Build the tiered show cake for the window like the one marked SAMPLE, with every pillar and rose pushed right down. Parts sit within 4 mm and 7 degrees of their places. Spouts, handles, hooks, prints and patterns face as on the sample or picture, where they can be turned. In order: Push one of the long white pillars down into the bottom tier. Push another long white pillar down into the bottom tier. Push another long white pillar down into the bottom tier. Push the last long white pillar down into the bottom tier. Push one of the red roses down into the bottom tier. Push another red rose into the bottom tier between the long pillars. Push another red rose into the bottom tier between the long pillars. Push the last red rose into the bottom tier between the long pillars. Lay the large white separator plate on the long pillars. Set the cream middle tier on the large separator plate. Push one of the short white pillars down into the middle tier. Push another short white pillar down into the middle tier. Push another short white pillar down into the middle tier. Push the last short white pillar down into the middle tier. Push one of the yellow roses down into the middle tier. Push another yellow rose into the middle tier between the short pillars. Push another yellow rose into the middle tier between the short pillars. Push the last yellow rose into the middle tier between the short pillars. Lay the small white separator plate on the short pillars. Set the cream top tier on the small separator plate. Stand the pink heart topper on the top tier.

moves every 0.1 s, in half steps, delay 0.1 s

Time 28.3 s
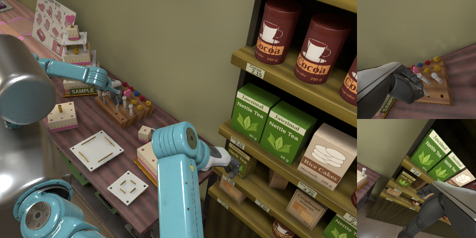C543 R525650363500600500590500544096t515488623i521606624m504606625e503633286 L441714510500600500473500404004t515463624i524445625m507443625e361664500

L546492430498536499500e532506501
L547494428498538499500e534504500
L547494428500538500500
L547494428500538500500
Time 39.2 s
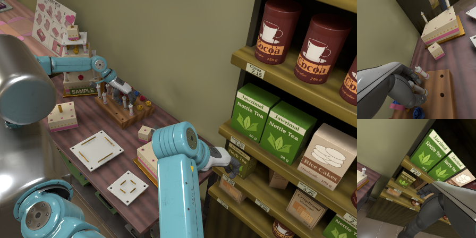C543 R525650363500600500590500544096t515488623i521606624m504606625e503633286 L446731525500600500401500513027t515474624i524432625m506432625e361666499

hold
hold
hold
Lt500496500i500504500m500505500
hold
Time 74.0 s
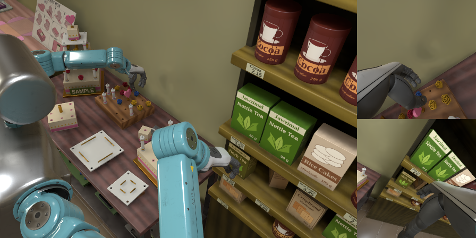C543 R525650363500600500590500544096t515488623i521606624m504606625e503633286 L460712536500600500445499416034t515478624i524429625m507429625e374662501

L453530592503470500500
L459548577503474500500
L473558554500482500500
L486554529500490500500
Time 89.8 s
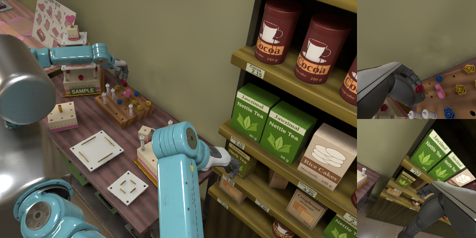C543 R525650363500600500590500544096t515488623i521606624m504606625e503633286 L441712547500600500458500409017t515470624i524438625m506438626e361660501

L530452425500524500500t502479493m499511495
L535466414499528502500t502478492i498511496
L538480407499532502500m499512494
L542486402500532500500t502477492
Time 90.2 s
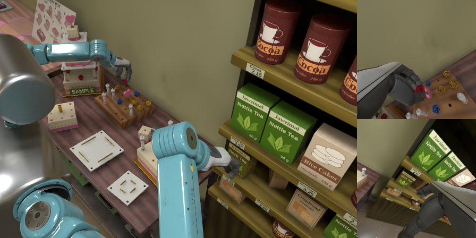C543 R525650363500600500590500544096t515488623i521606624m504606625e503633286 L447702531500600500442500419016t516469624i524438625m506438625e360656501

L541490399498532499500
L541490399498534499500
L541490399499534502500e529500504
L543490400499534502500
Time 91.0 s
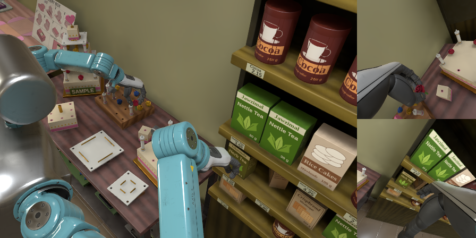C543 R525650363500600500590500544096t515488623i521606624m504606625e503633286 L466697486500600500409500459016t516470624i524438625m506438625e375659501

L543490400499534502500e565502493
L543490400498534499500e567500489
L540490401498532499500e568502485
L539494402500532500500e571504480
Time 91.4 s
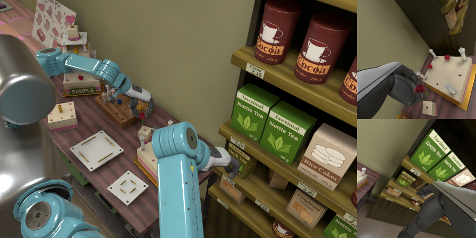C543 R525650363500600500590500544096t515488623i521606624m504606625e503633286 L474695467500600500402500479016t516470624i524438625m506438625e386659500

L540502408500530500500e569508476
L535518414500528500500e560514475
L529536430498524499500
L523552445498518499500
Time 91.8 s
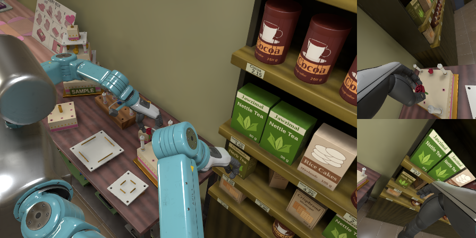C543 R525650363500600500590500544096t515488623i521606624m504606625e503633286 L482697448500600500400500501016t516470624i524438625m506438625e401661495

L514564463498512499500
L508566479500508500500
L504556491
L501544498
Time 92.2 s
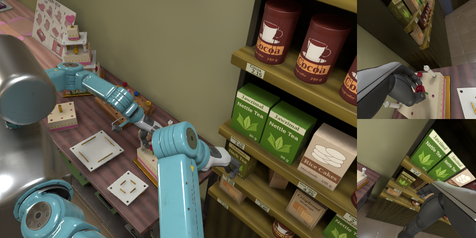C543 R525650363500600500590500544096t515488623i521606624m504606625e503633286 L484710441499600500400499509016t516470624i524438625m506438625e405668491

L500524500
hold
hold
L500508500
L499516502
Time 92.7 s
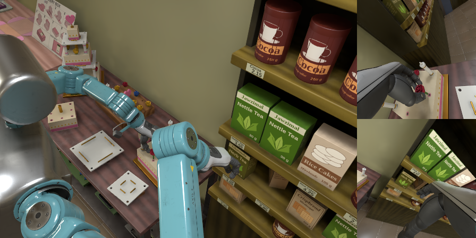C543 R525650363500600500590500544096t515488623i521606624m504606625e503633286 L485714441500600500400500509016t516470624i524438625m506438625e404672490

L499520502
L500518500501500498500
L500512500
hold
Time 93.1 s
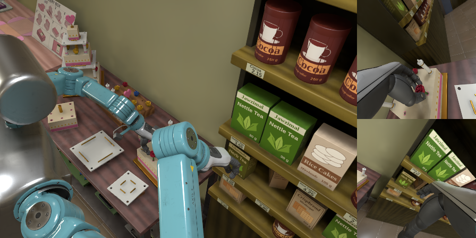C543 R525650363500600500590500544096t515488623i521606624m504606625e503633286 L484718441500600500400500509016t516470624i524438625m506438625e403673489

hold
hold
L500514500
L500528500
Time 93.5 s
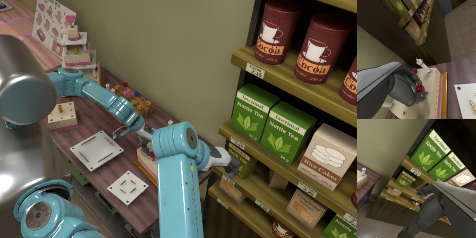C543 R525650363500600500590500544096t515488623i521606624m504606625e503633286 L484718441500600500400500509016t516470624i524438625m506438625e403673489

L500536500
L499534502e495510496
L500524500
Lt501477492m500510496
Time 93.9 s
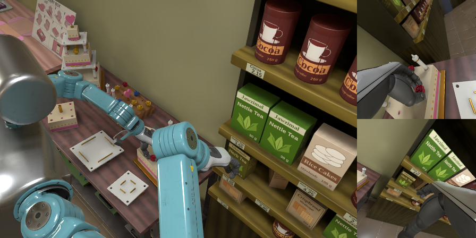C543 R525650363500600500590500544096t515488623i521606624m504606625e503633286 L484724441501600500400501509016t516470624i524438625m506439625e403676489

L499510502
L499506502
L500504500
hold
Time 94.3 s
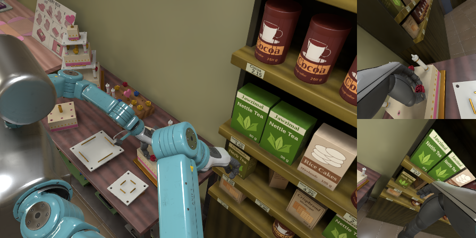C543 R525650363500600500590500544096t515488623i521606624m504606625e503633286 L484724441501600500400501509016t515470624i524438625m507438625e403675489

hold
Lt500488496i499506498m500505498
Lt501500500i500501500m500501500
Lt500501500i500499500m500499500
Lt500501500i500498500m500498500
Lt500501500i500497500m500498500
Lt500502500i500497500m500497500
Lt500507500i500493500m500491500
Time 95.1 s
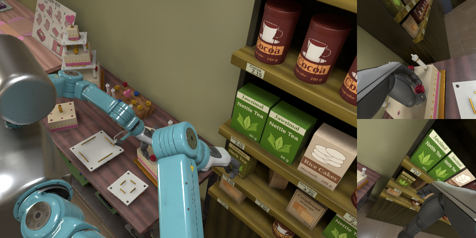C543 R525650363500600500590500544096t515488623i521606624m504606625e503633286 L484724441500600500400500509021t516472624i524436625m507436625e403676489

Lt500506500m500492500
Lt500504500m500495500
hold
L500490500
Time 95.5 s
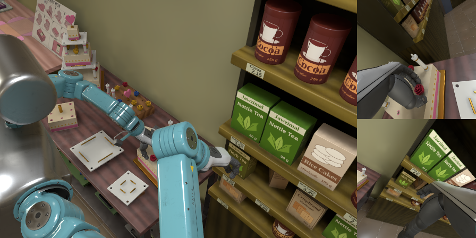C543 R525650363500600500590500544096t515488623i521606624m504606625e503633286 L484724441500600500400500509034t515478624i524429625m507428625e403676489

L500472500
L499446504
L497420510500498500500
L491410526500490500500
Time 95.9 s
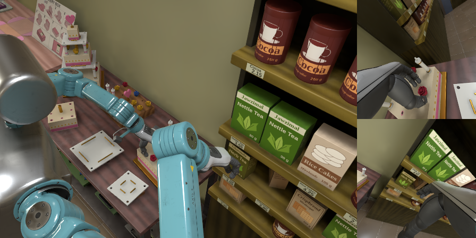C543 R525650363500600500590500544096t515488623i521606624m504606625e503633286 L484716441501600500400500509035t515478624i524429625m507428625e403671491

L482416549499482502500e480450527
L474440573499476502500e460458531
L469468591500470500500e443474530
L466494601500466500500
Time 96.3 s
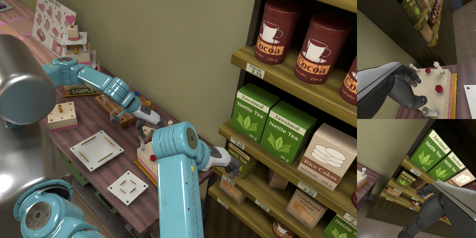C543 R525650363500600500590500544096t515488623i521606624m504606625e503633286 L481701451500600500400500498035t515478624i524429625m507428625e399664495

L465508603500466500500
L465516603500466500500
L464516605500466500500
L464518605502466501500
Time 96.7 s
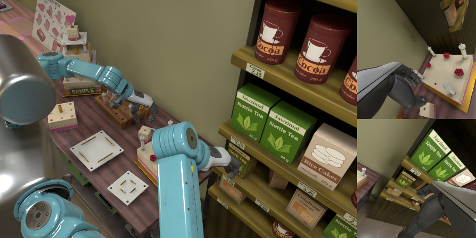C543 R525650363500600500590500544096t515488623i521606624m504606625e503633286 L474702472501600500404501473035t515478624i524429625m507428625e385663500

L464516605502466501500e448490507
L465518603500466500500e454488506
L465516603500466500500
L464516605500464500500
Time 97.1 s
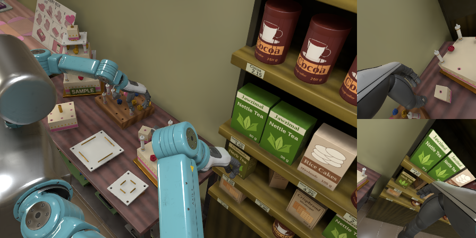C543 R525650363500600500590500544096t515488623i521606624m504606625e503633286 L466705495500600500414500450035t515478624i524429625m507428625e373661501

L464514605500464500500
L463518602502466501500
L463516602502466501500
L465516603502466501500
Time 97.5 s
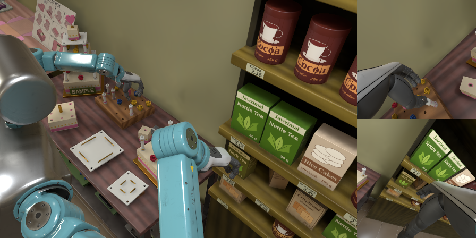C543 R525650363500600500590500544096t515488623i521606624m504606625e503633286 L458709517500600499429500429035t515478624i524429625m507428625e367661501

L464516605501466498500e497496500
L465516603501466498500e504496501
L463516602502466501500e512500501
L466518601502466501500e522504501
